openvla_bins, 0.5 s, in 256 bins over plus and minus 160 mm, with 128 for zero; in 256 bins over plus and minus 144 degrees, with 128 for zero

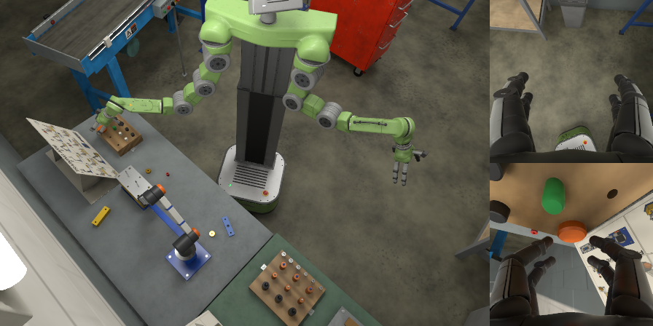R -771 -200 1726, -66 30 69, -15 85 -51, 55, tips 19 -35 147, 18 35 146, -18 35 147, -18 -35 147. L 717 30 1456, 39 68 62, -61 69 -38, 126, tips 18 74 147, 18 -74 147, -18 -74 147, -18 74 147. Base. Camera 1505, 4 -51 -86

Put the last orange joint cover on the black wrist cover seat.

128 130 132 128 128 128 111 128 128 128 128 128 128 128 128 128 128 128 128 128 128 128 128 128 128 255 128 128 128 128 128 128 128 128 128 128 128 128 128 128 128
